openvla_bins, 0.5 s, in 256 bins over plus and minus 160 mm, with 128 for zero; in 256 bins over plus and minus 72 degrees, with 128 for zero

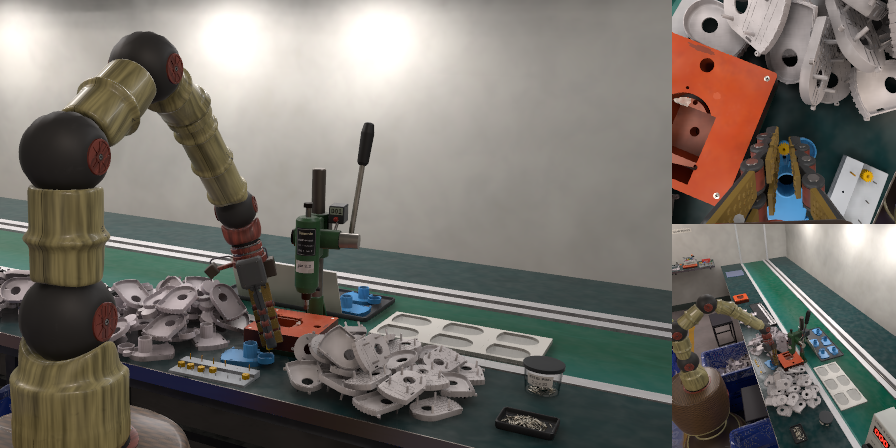R -135 233 1582, 23 95 20, 6 19 -98, 11. Base. Camera 596, 3 -98 -20

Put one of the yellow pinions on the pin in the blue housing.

128 130 129 128 128 128 1 128 128 128
